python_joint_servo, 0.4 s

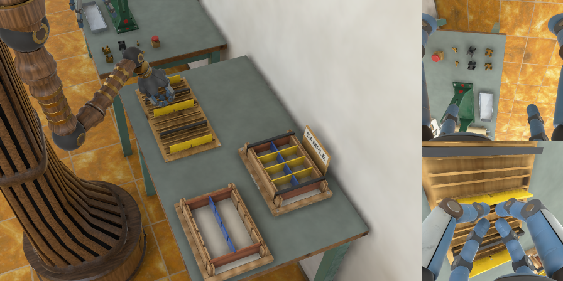R joints -41 -2 -3 102 -16 -82 87, 513 70 100, 41 1 -91, 66 -69 29, 19, tips 0 -19 179, 19 0 179, 0 19 179, -20 0 179. L joints -51 -54 74 130 53 -98 52, 324 558 281, 8 -1 -100, -65 -76 -4, 195, tips 0 110 179, 110 0 179, 0 -110 179, -110 0 179. Torso joints 646. Base. Camera 183 -1350 1487, 23 61 -76, 94 -35 0
right.servo_j([-0.711, -0.031, -0.056, 1.778, -0.286, -1.437, 1.522])
right.gripper.move(0.019)
right.move_thumb(0.000, -0.019, 0.179)
right.move_index(0.019, 0.000, 0.179)
right.move_middle(0.000, 0.019, 0.179)
right.move_ring(-0.020, 0.000, 0.179)
left.servo_j([-0.895, -0.935, 1.294, 2.270, 0.918, -1.707, 0.899])
left.gripper.move(0.195)
left.move_thumb(0.000, 0.110, 0.179)
left.move_index(0.110, 0.000, 0.179)
left.move_middle(0.000, -0.110, 0.179)
left.move_ring(-0.110, 0.000, 0.179)
torso.move(0.646)
base.move(0.000, 0.000, 0.000)

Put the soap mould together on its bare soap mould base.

right.servo_j([-0.708, -0.035, -0.055, 1.750, -0.283, -1.403, 1.528])
right.move_ring(-0.019, 0.000, 0.179)
left.servo_j([-0.896, -0.935, 1.295, 2.268, 0.918, -1.707, 0.899])
